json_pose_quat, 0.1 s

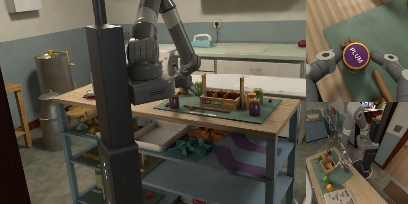R 350 330 94, -3 67 -74, 100 6 2, 47, tips 0 -37 176, 30 125 157, 0 33 178, -30 123 158. Base. Camera -437 -1302 645, 35 88 -31, 92 -40 -8
{"arm": {"position": [0.350, 0.330, 0.094], "rotation": [0.256, -0.637, -0.682, -0.252], "gripper": 0.047, "thumb": [0.000, -0.037, 0.176], "index": [0.030, 0.125, 0.157], "middle": [0.000, 0.033, 0.178], "ring": [-0.030, 0.123, 0.158]}, "base": [0.000, 0.000, 0.000]}

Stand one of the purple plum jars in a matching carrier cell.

{"arm": {"gripper": 0.026, "thumb": [0.000, -0.019, 0.171], "index": [0.030, 0.120, 0.161], "middle": [0.000, 0.007, 0.169], "ring": [-0.030, 0.121, 0.161]}}
